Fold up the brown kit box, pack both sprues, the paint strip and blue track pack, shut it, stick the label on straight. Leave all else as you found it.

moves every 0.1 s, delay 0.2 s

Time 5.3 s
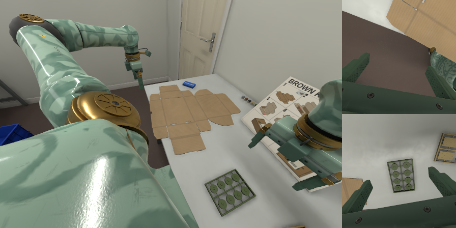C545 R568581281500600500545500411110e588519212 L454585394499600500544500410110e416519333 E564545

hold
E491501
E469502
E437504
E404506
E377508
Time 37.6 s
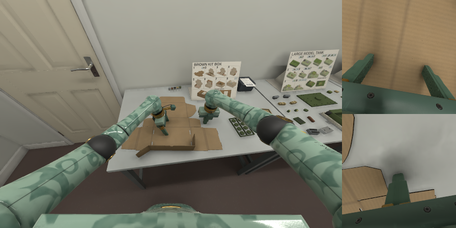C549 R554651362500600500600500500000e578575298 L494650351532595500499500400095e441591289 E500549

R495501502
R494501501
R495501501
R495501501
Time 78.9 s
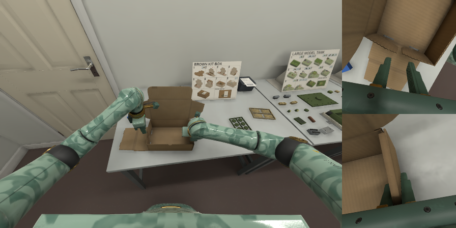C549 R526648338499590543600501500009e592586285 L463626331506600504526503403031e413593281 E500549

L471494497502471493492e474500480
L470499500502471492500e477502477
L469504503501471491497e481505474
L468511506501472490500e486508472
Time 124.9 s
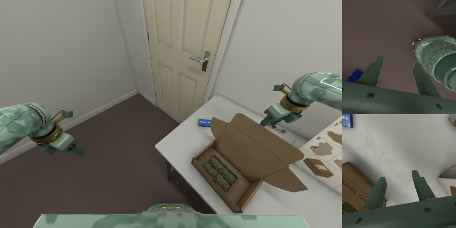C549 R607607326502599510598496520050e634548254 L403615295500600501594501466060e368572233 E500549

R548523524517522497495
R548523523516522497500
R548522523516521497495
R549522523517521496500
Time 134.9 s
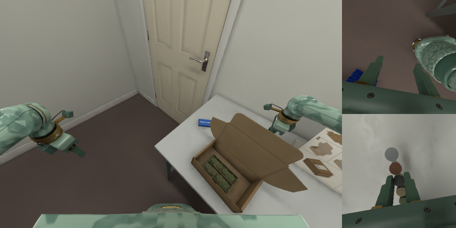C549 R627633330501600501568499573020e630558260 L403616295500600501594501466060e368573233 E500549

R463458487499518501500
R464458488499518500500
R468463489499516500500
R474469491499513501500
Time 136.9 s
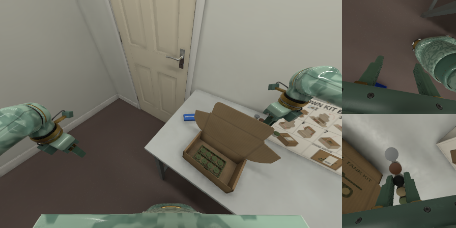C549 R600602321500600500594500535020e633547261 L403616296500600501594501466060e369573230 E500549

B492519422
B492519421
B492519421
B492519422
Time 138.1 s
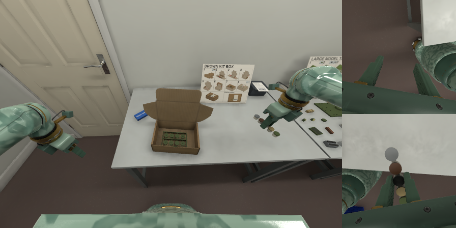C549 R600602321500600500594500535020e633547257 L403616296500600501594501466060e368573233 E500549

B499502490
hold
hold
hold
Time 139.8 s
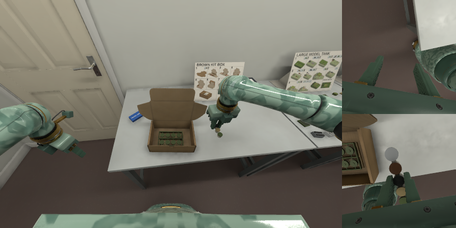C549 R548613326501600499599500514020e609556288 L403616295500600501594501466060e368573233 E500549

R445512506501506501500
R451514505501506501500
R465518504500504501500
R482519502500502501500
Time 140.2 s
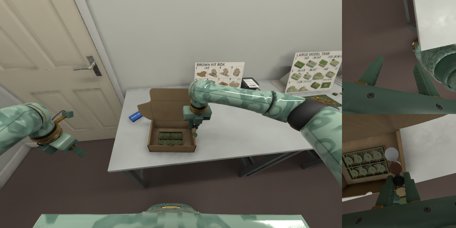C549 R523618329501600500600499504020e589559300 L403616295500600501594501466060e368573233 E500549

R494513501
hold
hold
hold
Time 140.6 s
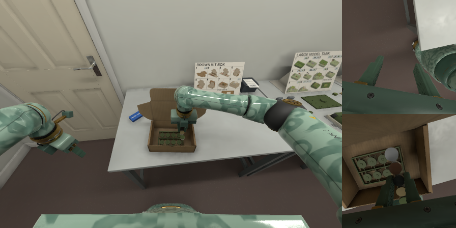C549 R513625330500600500600500500020e579563301 L403616295500600501594501466060e368573233 E500549

hold
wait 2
R501499500
hold
hold
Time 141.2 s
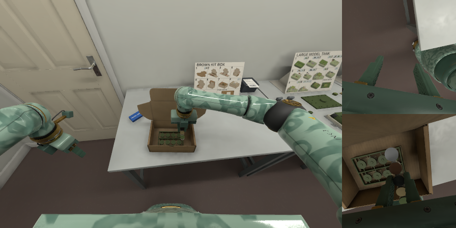C549 R513625330500600500600500500020e579564301 L403616295500600501594501466060e368573233 E500549

hold
R500511499
R500523499
R500530499e496521493
R501530500e496521492
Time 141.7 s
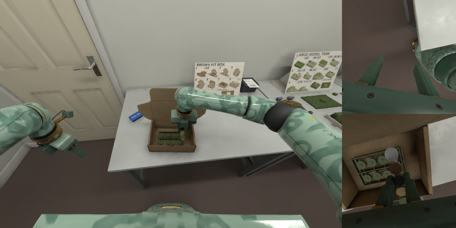C549 R513627330500600500600500500020e579565301 L403616296500600501594501466060e368573233 E500549

R501527500
R500522499
R500515499
R500509500
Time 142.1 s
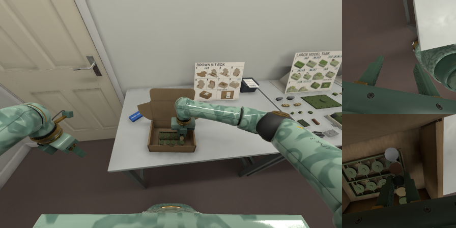C549 R513640331500600499600500500020e577573298 L403616296500600501594501466060e368573233 E500549

R500504500
R500501500
R500500499
hold
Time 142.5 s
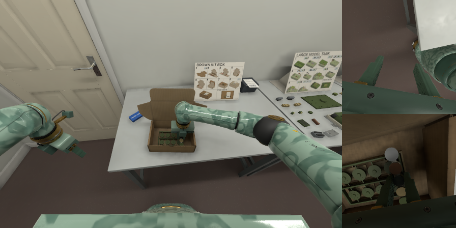C549 R513645330500600500600500500020e576576297 L403616296500600501594501466060e368573233 E500549

hold
hold
R500499500500500500510 L510504520503504498503
R500496500500500500518 L521509541505507496507e520530533
R500485501 L527510552506509496500e530538540
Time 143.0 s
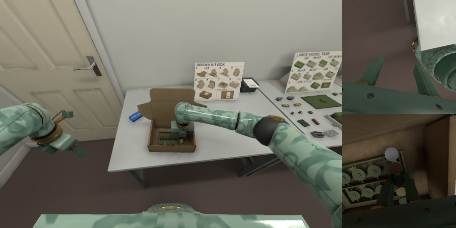C549 R513645330500600500600500500020e576576297 L403616296500600501594501466060e368573233 E500549

R501473501 L529511556508510496504e537537541
R502460499 L530511556508511495500e542533539
R504454497 L531510555508510495504e544528537
R518460493500498500500 L531510556509510495500e546523536
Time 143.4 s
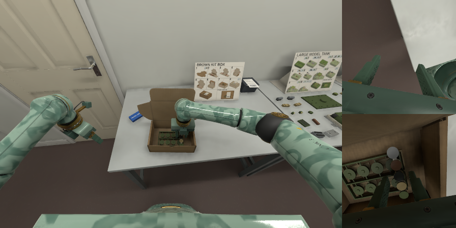C549 R513639330500600500600500500038e577572298 L413620316506599509589498455071e380587249 E500549

R533473486500496500506 L531511557509510495504e546516535
R547484481499494500500 L531510557509510495500e544507534
R555491478499493499505 L530510556509510495503
R557494476499493499500 L529510554509510496500
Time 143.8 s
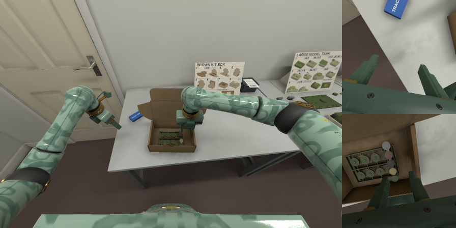C549 R521622327499600501600501503042e588563299 L425625341517597517581497442079e399596266 E500549

R557494476499493500504 L528511552509509496500
R558494476499492500500 L522517542507507497500
R558495476499492499503 L514523528506505498500
R558495475499493499500 L507526514
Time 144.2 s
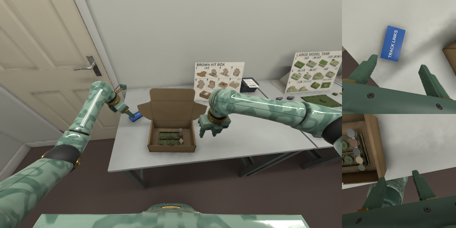C549 R545619318499600501599501513051e611559286 L438631365527593524571498430082e415592282 E500549

R558494476499493500503 L502525504502500500503
R558494476499492500500 L499515500
R556494477499493499503 L499505499
R549495479499494499500
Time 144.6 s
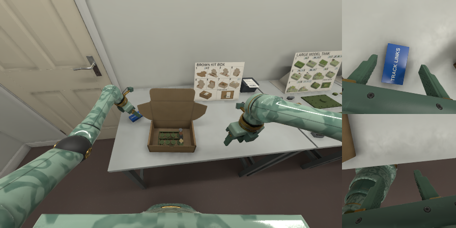C549 R570616308499600501597501525057e629554265 L442641373530592527568499426085e421589287 E500549

R541496483500495499500
R524498490500497500500
L500500500
hold
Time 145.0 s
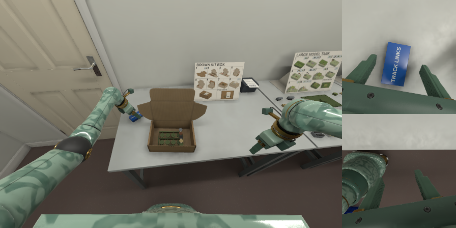C549 R590614300500600500594500533060e637546244 L441643373530591528568500427085e421590286 E500549

R500499500
hold
hold
L501499500
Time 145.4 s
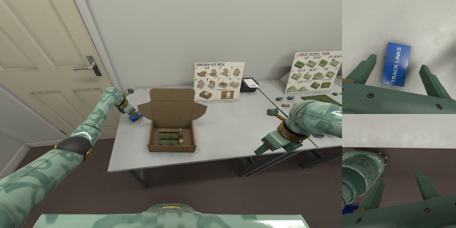C549 R594614299499600500594500535060e637545242 L441643373530591528568500427085e421590286 E500549

R499500499
hold
L500499500
hold
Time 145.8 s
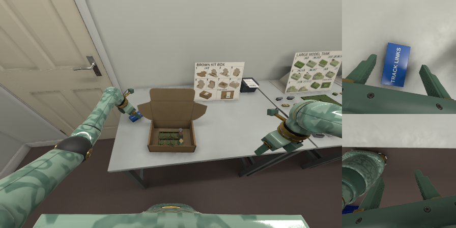C549 R594614299500600500594500535060e637545242 L442643373530591528568500427085e421590286 E500549

hold
L499508501500499500500
L498516502500497500496
L498515502
L499510500500499500495
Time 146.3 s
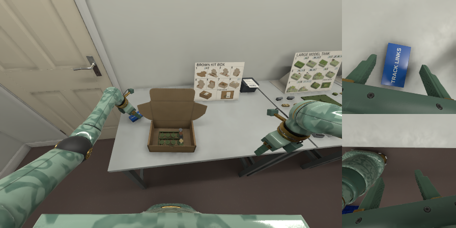C549 R594614299500600500594500535060e637545242 L442644374529591528569500427085e422590287 E500549

L499506499
L500504499501500500495
hold
L499500500500500500495
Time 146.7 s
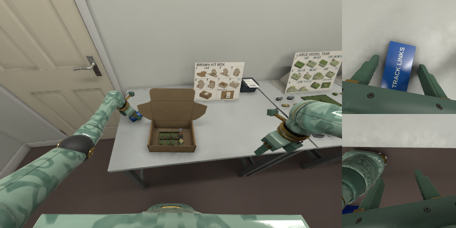C549 R594614299500600500594500535060e637545242 L441649374529591528570500429076e423589287 E500549

hold
L500499500500500500495
hold
L500500499500500500495
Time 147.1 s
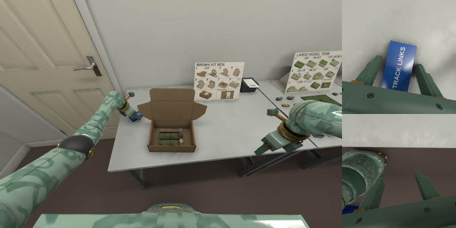C549 R594614299500600500594500535060e637545242 L441650374529591529570500429066e423589287 E500549

hold
L500499500500500500495
L500499500
L500499500500500500495
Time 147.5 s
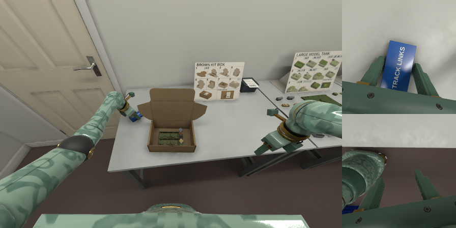C549 R594614299500600500594500535060e637545242 L441650374529591529570500429056e423590287 E500549

hold
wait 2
L500500499500500500495
hold
hold
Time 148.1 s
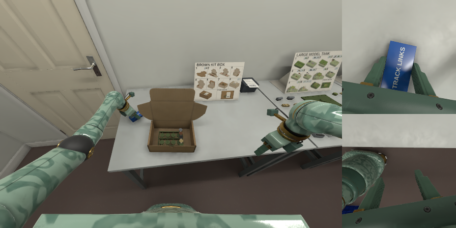C549 R594614299500600500594500535060e637545242 L441650374529591529570500429049e423589287 E500549

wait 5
L499488499
L499476496
L496471485500497500500
L492470470500493499500
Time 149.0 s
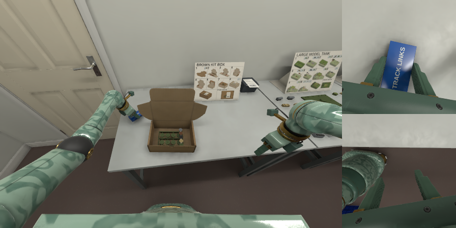C549 R594614299500600500594500535060e637545242 L441646374529591529570500429049e422590286 E500549

L487472458500491499500
L485473450499490499500
L484473447499489499500
L484474447499489499500e472509460
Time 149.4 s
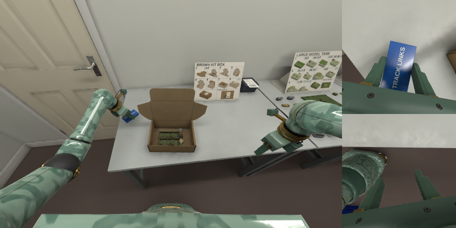C549 R594614299500600500594500535060e637545242 L437635362526591532576501436049e413598275 E500549

L486475448498489499500e474504464
L492476452498488500500e476500469
L512483466499488500500e490501484
L535492482499489500500e509505502
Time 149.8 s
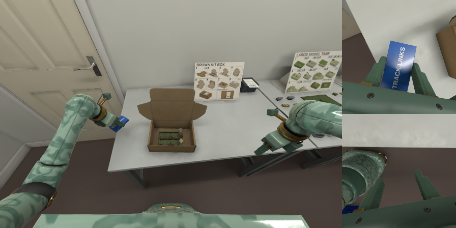C549 R594614299500600500594500535060e637545242 L430622336520591536588500452049e401602257 E500549

L552498493499489500500e526509516
L559499498500489500500e538511521
L562500500500488500500e546511522
L562500500500488500500e551509520
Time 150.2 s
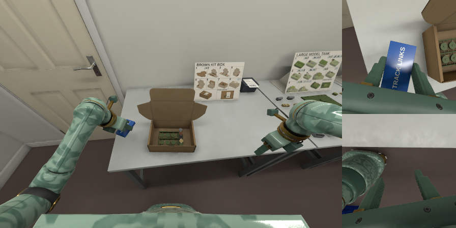C549 R594614299500600500594500535060e637545242 L446619329513591538595500468049e404604255 E500549

L562500499500489500500e555507516
L561500499501489500500
L559501499501489500500
L554504499501490500500
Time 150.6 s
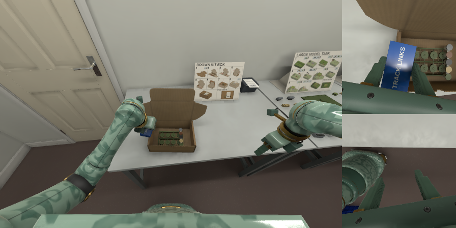C549 R594614299500600500594500535060e637545242 L473619330506592540599500485049e426608264 E500549

L538511499501493500500
L520516499501496499500
L507512500
hold
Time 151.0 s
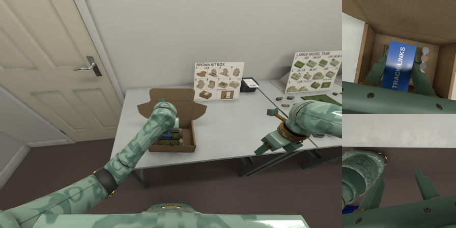C549 R594614299500600500594500535060e637545242 L494623330500591541600501499049e445608267 E500549

hold
hold
L499512499e491500502
L498524499e485500501
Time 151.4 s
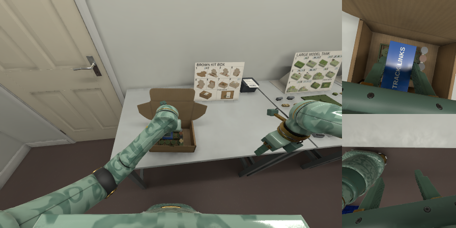C549 R594614299500600500594500535060e637545242 L495625330501591541600500499049e445608268 E500549

L498529500500499500500e486501500
L499530500e488501499
L499527500e490501499
L499522499e492500499
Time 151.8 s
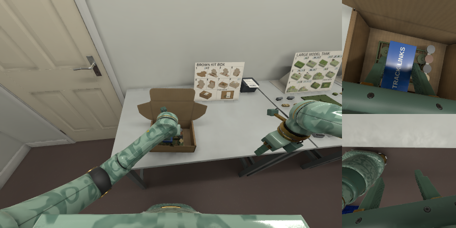C549 R594614299500600500594500535060e637545242 L495635330500591541600500500049e440608268 E500549

L499516499
L500509499
L500504499
L500504499
